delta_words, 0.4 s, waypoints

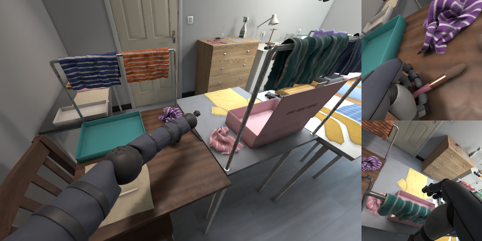R 325 -18 354, 0 100 0, -16 0 99, 96, tips 15 -12 123, 21 106 124, 4 106 125, -13 107 122, -28 104 102. L -41 574 528, 0 100 1, 80 0 -60, 4, tips 18 -33 106, 18 -60 107, 7 -44 64, -10 -42 57, -21 -41 53. Base. Head -9 40. Camera 1358, 0 64 77, 100 0 0

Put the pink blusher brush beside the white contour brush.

R right 0 L left 4 up 21 near 6 cw 1 close 4t501496498i500502499m500499500r500499500l501501500 B500500500
